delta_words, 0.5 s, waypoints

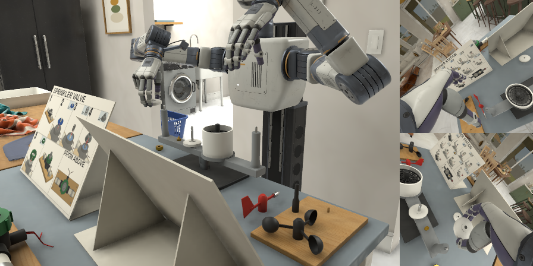R -160 204 1057, 0 100 0, -31 0 -95, 52, tips 16 14 124, 24 81 126, 6 81 125, -10 43 56, -22 42 51. L 108 70 810, 0 100 0, 74 0 67, 96, tips 15 12 123, 21 -106 124, 4 -106 125, -13 -107 122, -28 -104 102. Camera 417, -1 29 96, 100 3 0

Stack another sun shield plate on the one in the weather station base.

R right 111 down 19 near 53 tipaway 0 close 14t501512498i499494499m500493498r501499501l500500500 L right 0
